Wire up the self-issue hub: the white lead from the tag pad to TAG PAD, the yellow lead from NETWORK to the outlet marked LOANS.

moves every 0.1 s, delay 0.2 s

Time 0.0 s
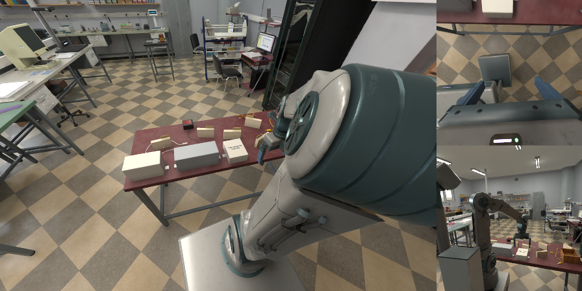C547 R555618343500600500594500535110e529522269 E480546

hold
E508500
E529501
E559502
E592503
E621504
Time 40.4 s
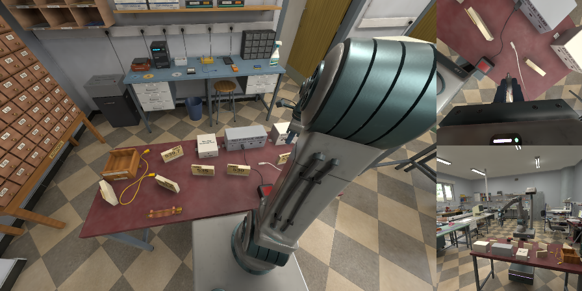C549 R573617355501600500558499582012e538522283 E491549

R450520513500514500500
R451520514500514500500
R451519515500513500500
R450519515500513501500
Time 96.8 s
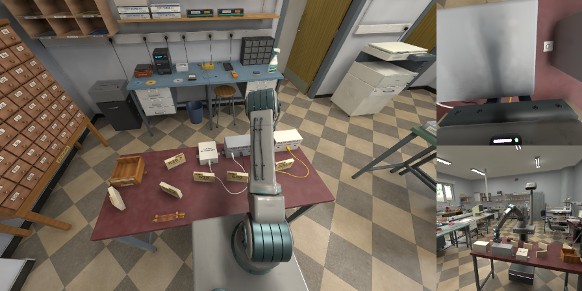C549 R567690401500600497599500515030e535569351 E491549

R500477499
R500466499
R501457498
R501453495
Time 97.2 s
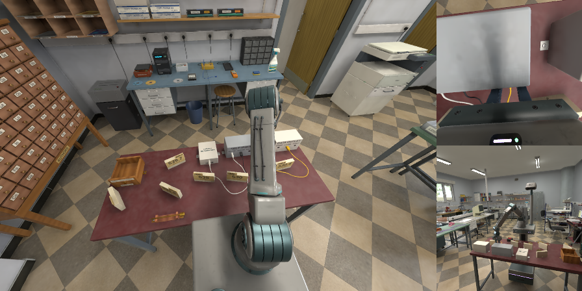C549 R567683401500600497599500515030e535566349 E491549

R502453489e493471477
R503455482
R503458475501500500500
R504461470
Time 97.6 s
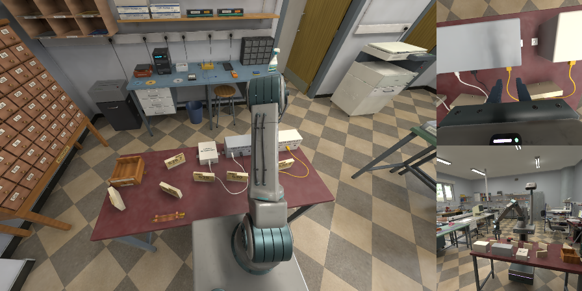C549 R568664397500600497599500515030e533554340 E491549

R505466471
R504472475500500500500
R503480482
R502487488
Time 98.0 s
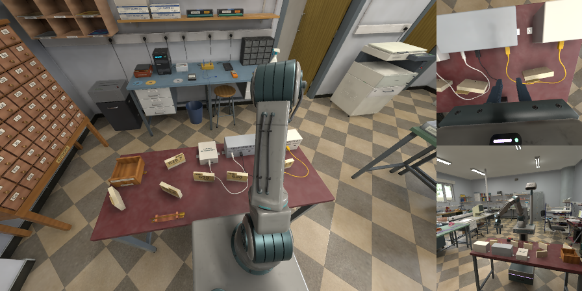C549 R569648386500600498599500515030e532541327 E491549

R501494495
R500499499
hold
hold
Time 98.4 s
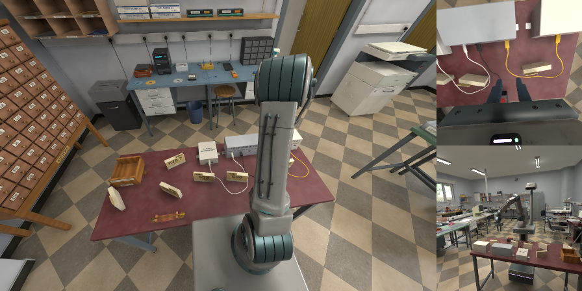C549 R570643381500600499599500515030e532536320 E491549

hold
hold
hold
hold
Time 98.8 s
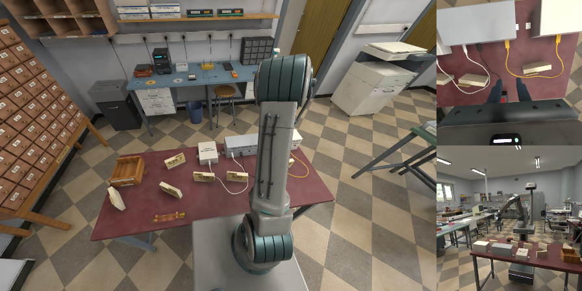C549 R570644381500600498599500515030e532537320 E491549

hold
hold
hold
hold
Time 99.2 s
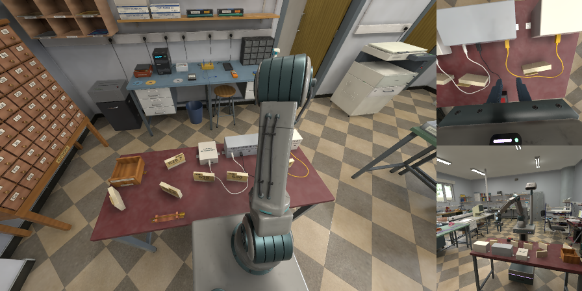C549 R570644381500600498599500515030e532537320 E491549

done
